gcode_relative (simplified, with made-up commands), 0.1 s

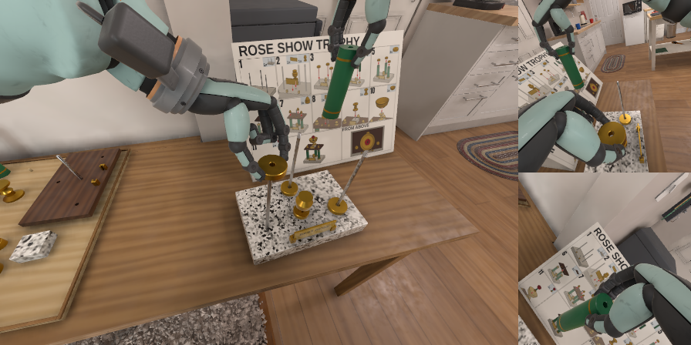R 638 -132 280, 0 0 -100, 89 45 0, 21, tips 13 21 104, 20 54 105, 5 55 105. L 486 -15 207, -35 -36 -86, -73 68 1, 20, tips 13 -17 104, 13 -62 106, 6 -38 53. Base. Head 0 21. Camera 317 0 371, 68 0 -74, 0 -100 0

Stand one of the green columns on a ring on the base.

T1 G91 G1 X0.0 Y0.0 Z0.0 A0.0 B0.0 C0.0 S6.6
T2 G91 G1 X0.6 Y0.4 Z-2.2 A0.0 B-0.2 C0.0 S4.8
